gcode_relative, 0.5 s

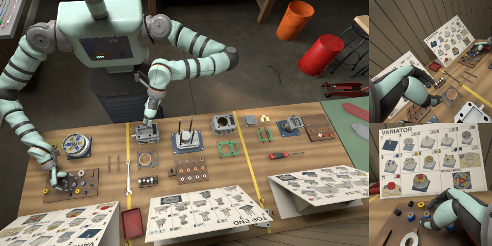R 568 -243 29, 27 72 -64, 94 -34 1, 15, tips 13 20 104, 13 58 105, 5 36 62. L 407 135 279, -5 -26 -97, -98 17 0, 30, tips 13 -18 105, 18 -61 105, 4 -60 105. Base. Camera 775 202 965, -43 10 -89, 14 99 5

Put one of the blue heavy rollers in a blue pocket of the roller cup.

T1 G91 G1 X0.8 Y0.7 Z-5.5 A0.1 B0.3 C-0.1 S16.4
T1 M100 (thumb) -0.5 -3.1 0.9
T1 M100 (index) -0.3 4.7 1.0
T1 M100 (middle) 0.0 0.2 1.1
T2 G91 G1 X0.0 Y0.0 Z0.0 A0.0 B0.0 C0.0 S29.9
